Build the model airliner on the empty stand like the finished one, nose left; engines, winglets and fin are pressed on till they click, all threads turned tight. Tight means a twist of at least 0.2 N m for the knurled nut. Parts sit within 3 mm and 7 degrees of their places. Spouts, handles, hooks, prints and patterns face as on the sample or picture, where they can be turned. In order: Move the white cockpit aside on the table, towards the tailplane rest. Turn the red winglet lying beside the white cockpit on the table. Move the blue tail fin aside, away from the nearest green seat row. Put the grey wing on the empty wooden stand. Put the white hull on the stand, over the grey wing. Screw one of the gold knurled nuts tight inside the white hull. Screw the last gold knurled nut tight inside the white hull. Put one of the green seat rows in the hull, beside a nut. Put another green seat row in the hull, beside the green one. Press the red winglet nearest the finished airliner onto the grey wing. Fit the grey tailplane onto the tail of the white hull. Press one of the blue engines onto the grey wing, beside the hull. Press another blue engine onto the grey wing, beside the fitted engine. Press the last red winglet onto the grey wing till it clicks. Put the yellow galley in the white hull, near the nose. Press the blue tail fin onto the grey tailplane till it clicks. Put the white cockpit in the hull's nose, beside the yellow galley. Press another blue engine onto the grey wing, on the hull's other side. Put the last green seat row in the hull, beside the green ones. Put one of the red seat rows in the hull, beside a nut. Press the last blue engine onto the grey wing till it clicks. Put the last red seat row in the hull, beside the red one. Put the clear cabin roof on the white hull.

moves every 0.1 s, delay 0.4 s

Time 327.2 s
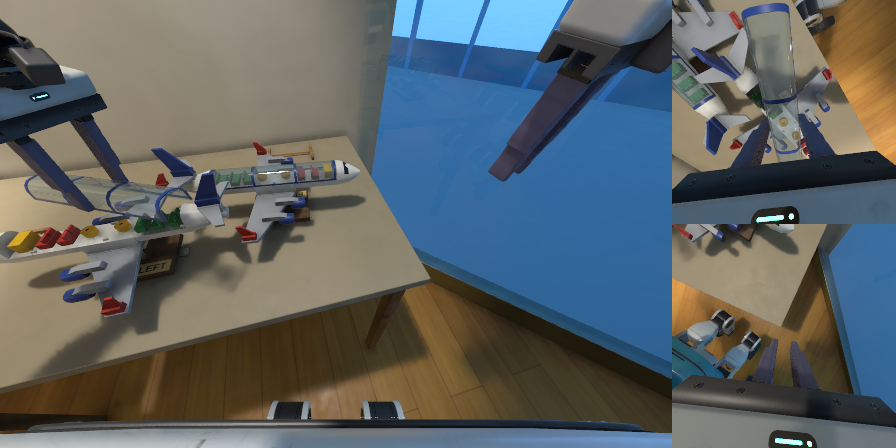C549 R551549313495600508587500550023e612509266 L389570324485599496487494401054e366519261 E500549

L495516500
L500509501
L501502500
hold
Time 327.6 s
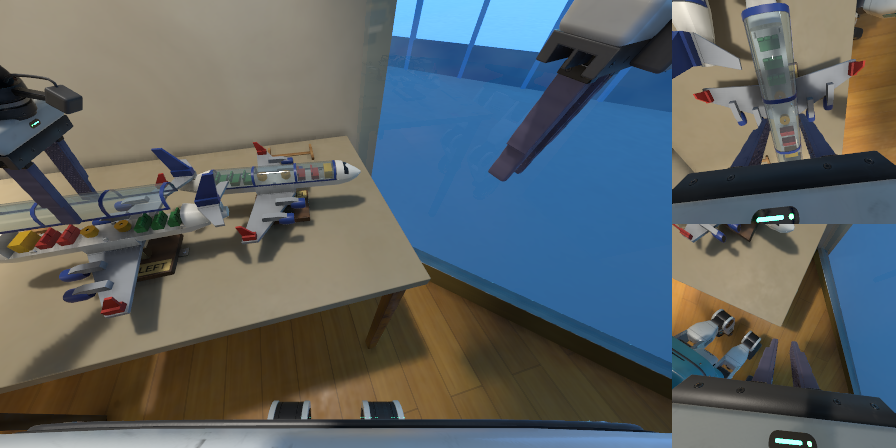C549 R551549313495600508587500550023e612509266 L374580325480598494524499403054e364524258 E500549

hold
hold
hold
L500504500
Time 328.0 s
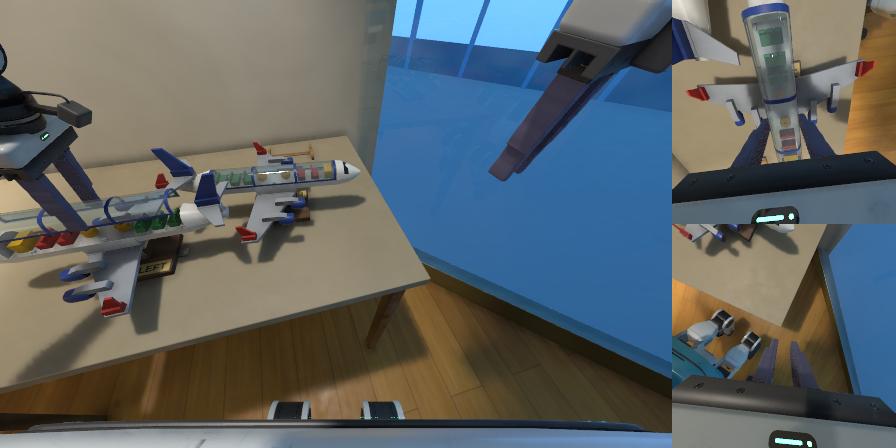C549 R551549313495600508587500550023e611508266 L374582325480598495524500403054e363525258 E500549

L501508500500500501500e501497501
L501510500e500500500
L500509500e500502501
L500510500
L500510500
L500510499
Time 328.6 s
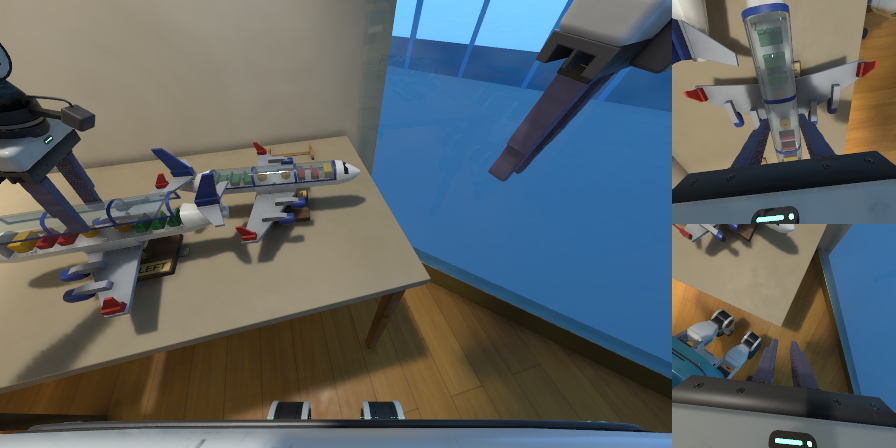C549 R551549313495600508587500550023e612508266 L375584325479598495524500403054e363525258 E500549

L500510500
L500509500
L500508500
hold
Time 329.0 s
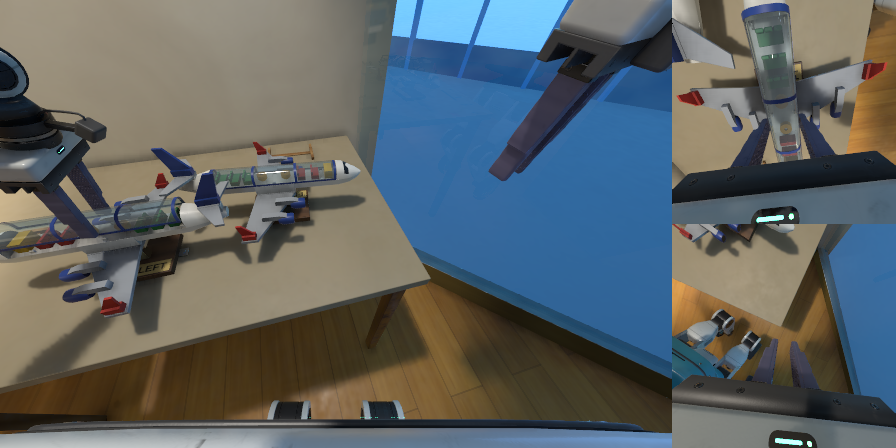C549 R551549313495600508587500550023e611508266 L375589325479598495524500403054e363526258 E500549

L500501500
hold
hold
L500501500500499500511
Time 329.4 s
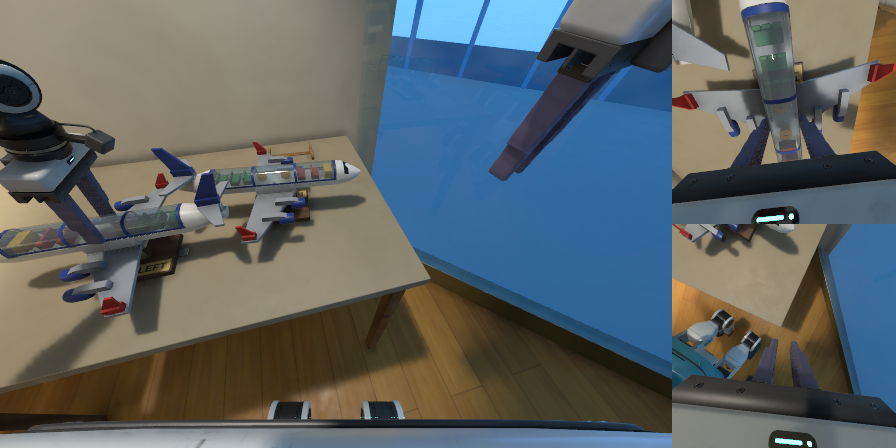C549 R551549313495600508587500550023e611508266 L375592325479598495524500403055e363527258 E500549

hold
hold
hold
hold
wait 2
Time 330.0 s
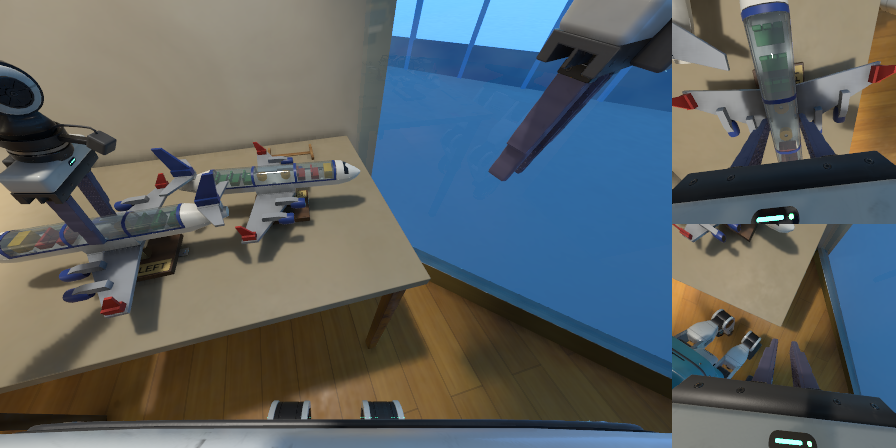C549 R551549313495600508587500550023e611508266 L375592325479598495524500403054e363527258 E500549

hold
L500492500
L500481500
L500467500
L500456500500501500505
L500449500e506482504
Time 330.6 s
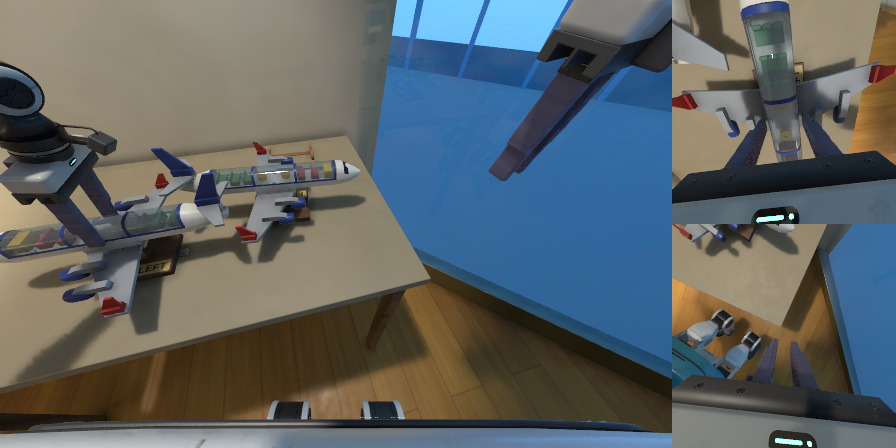C549 R551549313495600508587500550023e611508266 L375592325479598494525500403065e363527258 E500549

L500446500e508478506
L500446500e510475506
L500448500e513470505
L501455500e514469502
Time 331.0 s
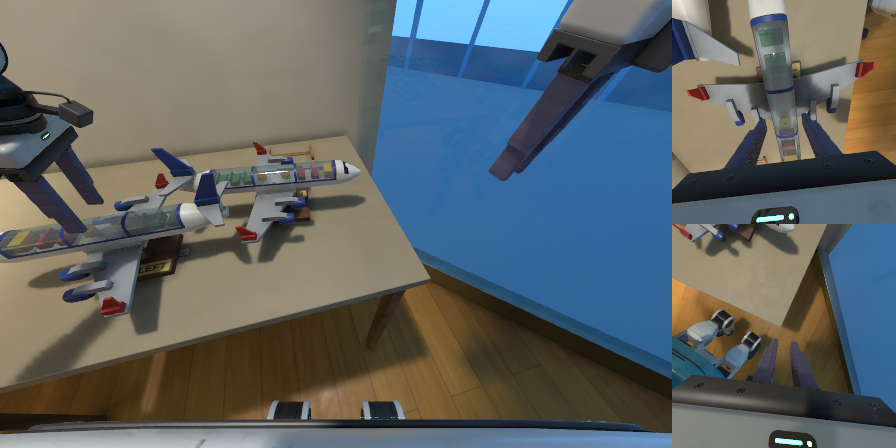C549 R551549313495600508587500550023e611508266 L375576325479598495524500403065e364521258 E500549

L500463500e513473502
L499475500e510481502
L500485500e507488501
L500493501e504494501
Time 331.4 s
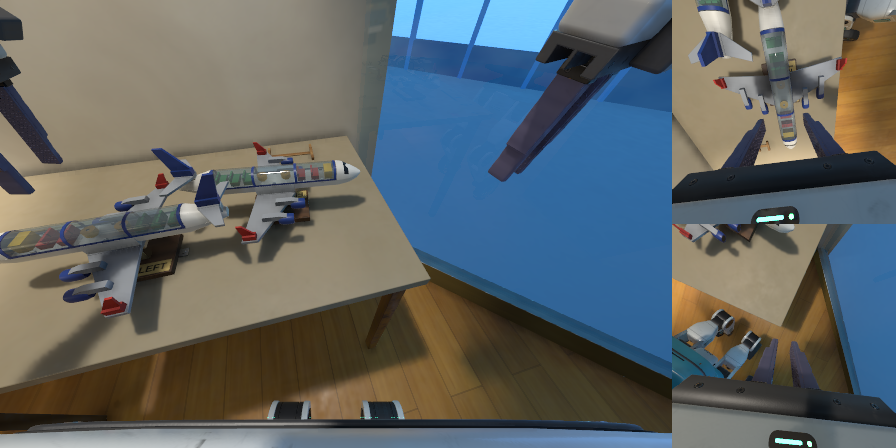C549 R551549313495600508587500550023e611508266 L375553325479598495524500403070e369509260 E500549

hold
L500500500
hold
hold
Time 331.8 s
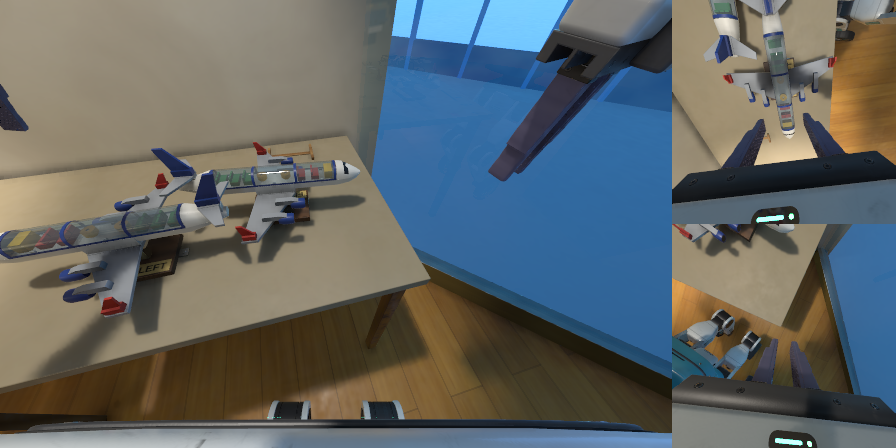C549 R551549313495600508587500550023e611508266 L375543325479598495524500403070e373503260 E500549

hold
hold
hold
hold
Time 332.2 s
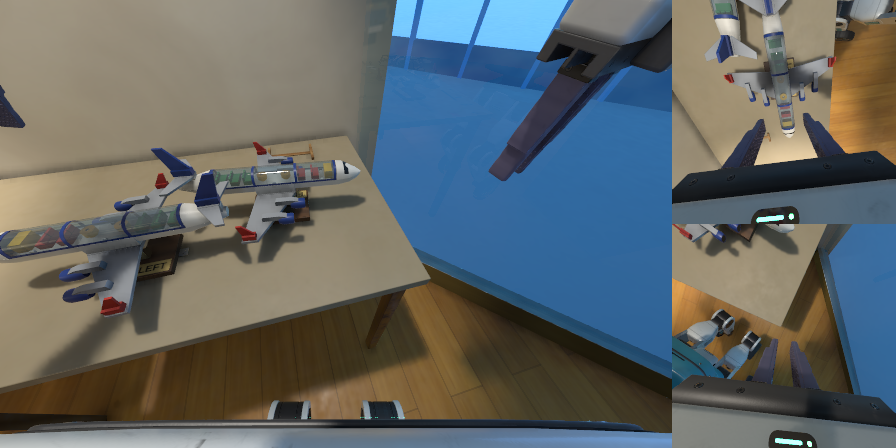C549 R551549313495600508587500550023e611508266 L375542325479598495524500403070e373503260 E500549

hold
hold
hold
hold
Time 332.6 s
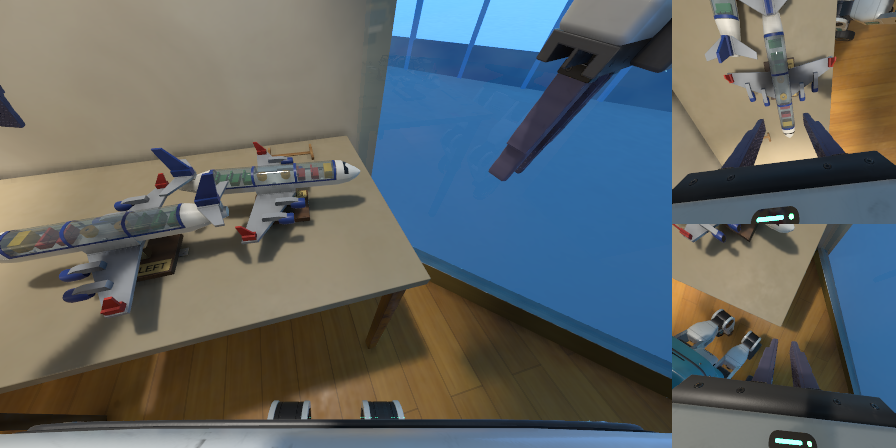C549 R551549313495600508587500550023e611508266 L375542325479598495524500403070e373503260 E500549

done
